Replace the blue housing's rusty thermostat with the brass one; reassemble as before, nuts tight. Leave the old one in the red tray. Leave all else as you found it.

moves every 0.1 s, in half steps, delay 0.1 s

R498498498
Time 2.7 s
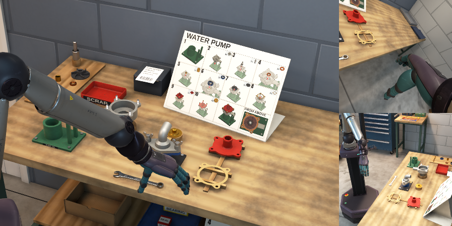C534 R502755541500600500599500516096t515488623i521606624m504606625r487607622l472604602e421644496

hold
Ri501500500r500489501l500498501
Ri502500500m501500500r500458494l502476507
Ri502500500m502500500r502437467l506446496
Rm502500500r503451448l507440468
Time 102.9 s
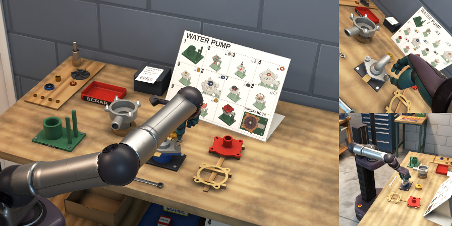C534 R515765619493600501527501596014t515532624i524561626m506562625r490541566l479539560e470706514

R494498494492638506500e361330599
R498496494498610506500
R500492496500568502500
hold
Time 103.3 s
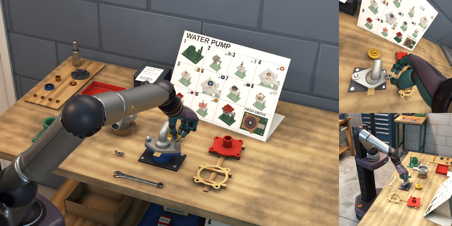C534 R514765618491600503579505561014t515532624i524561626m506562625r490541566l479539560e452684528

hold
R500498498500504500500
hold
hold
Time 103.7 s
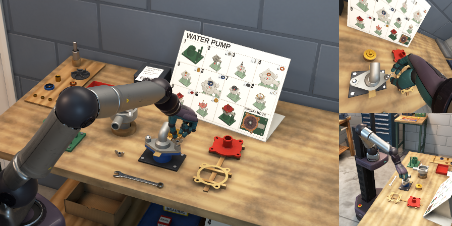C534 R514765618491600503582505557014t515532624i524561626m506562625r490541566l479539560e450683529

hold
R498500498496548510500
R496500496494596520500e468474584
R494498500488636520500
R494496498484650516500e493498620
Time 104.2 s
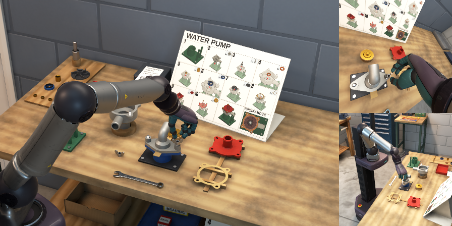C534 R514766618485599504594513531014t515532624i524561626m506562625r490541566l479539560e447680539

R496494500478656510500
R496494500474658506500
R494494502472658500500e547560628
R490496502472650496500
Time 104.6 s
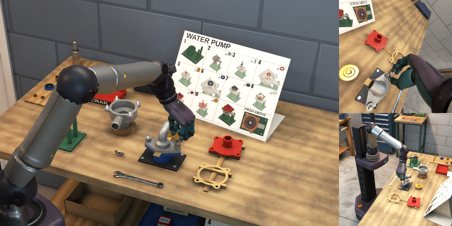C534 R514765618483598508583518448014t515532624i524561626m506562625r490541566l479539560e450684559

R490498502478608494500
R492500500486560496500
hold
hold
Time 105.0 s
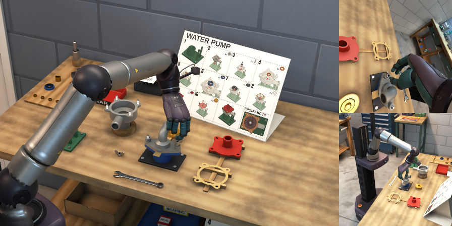C534 R513765618489599505542509410014t515532624i524561626m506562625r490541566l479539560e454691570

hold
hold
R498498500500500500500
R498502500
R498520498
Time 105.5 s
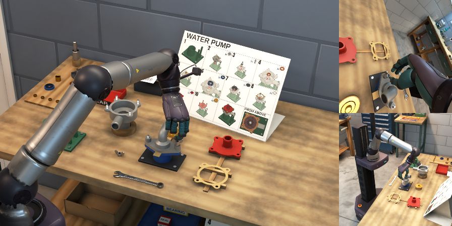C534 R513765618489599504541508409014t515532624i524561626m506562625r490541566l479539560e454691570

R500540498502494500500
R502540496510452504500e500486466
R504530494518406506500e486460426
R504512492524368504500e467442394
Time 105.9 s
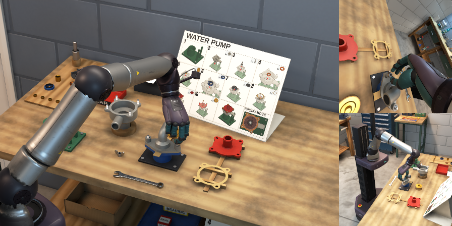C534 R513771619487599505551511415014t515532624i524561626m506562625r490541566l479539560e454689566

R504502492524352498500e459440384
R502500496524346492500e463452380
R502500498524344488500
R500500500520344482500i500500499e501494374
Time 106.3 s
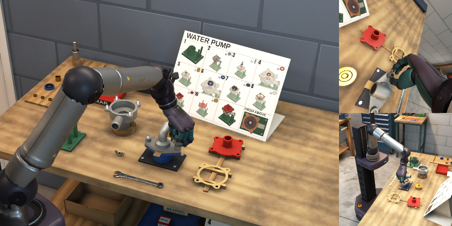C534 R514772618482598506596518480016t516531624i524562626m506562625r490541566l479539560e449681547

R500498500516346476500
R500498502514352476500t498501500e567564358
R500494502512358478500
R502494502514362486500i500498500e625658359
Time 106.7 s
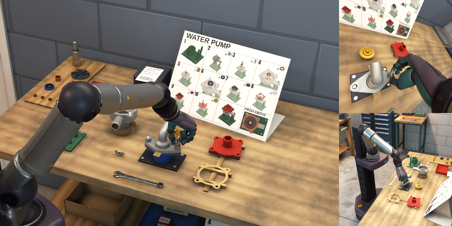C534 R514772618489599501579508560016t515532624i524563625m506562625r490541566l479539560e457688526

R504492502516364492500
R504492500516370498500i500498500
R504494500518386504500t500501499
R502498500520402508500i499498499e576644518
